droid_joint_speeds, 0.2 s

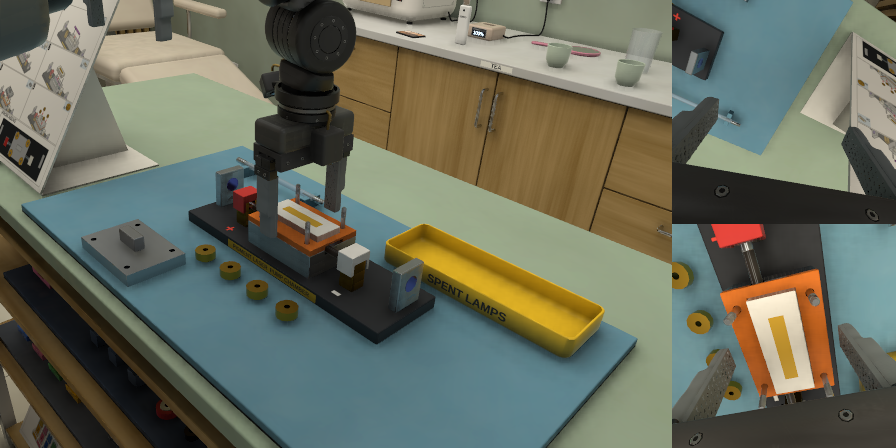R joints 108 21 -124 85 -65 19 -102, 590 -228 929, 0 -1 -100, 97 -26 0, 92. L joints 121 -7 -128 54 -76 48 146, 626 70 1098, 0 0 -100, 0 100 0, 110. Torso joints 713. Camera 50 -554 1258, 78 40 -48, 49 -87 7

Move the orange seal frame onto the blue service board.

[-0.03, -0.01, 0.00, -0.02, 0.02, -0.02, 0.00, 0.16, 0.00, 0.01, 0.02, 0.02, 0.00, -0.02, 0.01, 0.00, 0.000]
